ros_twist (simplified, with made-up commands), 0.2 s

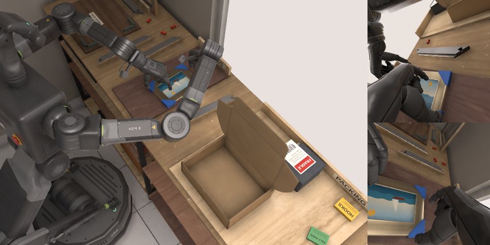R 604 -275 71, -6 -1 -100, 52 85 -4, 52, tips 15 1 125, 16 92 126, 6 43 74, -10 40 66, -21 39 60. L 452 -215 64, 6 -7 -100, -53 84 -9, 52, tips 15 -1 124, 15 -93 126, 6 -43 75, -10 -40 66, -22 -39 59. Base. Camera -170 -875 1158, 42 36 -83, 65 -76 0

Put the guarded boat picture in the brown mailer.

right_twist: {linear: {x: 0.046, y: 0.091, z: -0.014}, angular: {x: 0.26, y: -0.14, z: 0.60}}
right_gripper: {position: 0.052}
right_thumb: {thumb_x: 0.000, thumb_y: 0.000, thumb_z: 0.000}
right_index: {index_x: 0.000, index_y: 0.000, index_z: 0.000}
right_middle: {middle_x: 0.000, middle_y: 0.000, middle_z: 0.000}
right_ring: {ring_x: 0.000, ring_y: 0.000, ring_z: 0.000}
right_little: {little_x: 0.000, little_y: 0.000, little_z: 0.000}
left_twist: {linear: {x: 0.004, y: -0.113, z: -0.017}, angular: {x: -0.38, y: -0.21, z: 0.29}}
left_gripper: {position: 0.052}
left_thumb: {thumb_x: 0.000, thumb_y: 0.000, thumb_z: 0.000}
left_index: {index_x: -0.001, index_y: 0.005, index_z: -0.001}
left_middle: {middle_x: 0.000, middle_y: 0.000, middle_z: 0.000}
left_ring: {ring_x: 0.000, ring_y: 0.000, ring_z: 0.000}
left_little: {little_x: 0.000, little_y: 0.000, little_z: 0.000}
cmd_vel: {linear: {x: 0.000, y: 0.000}, angular: {z: 0.00}}
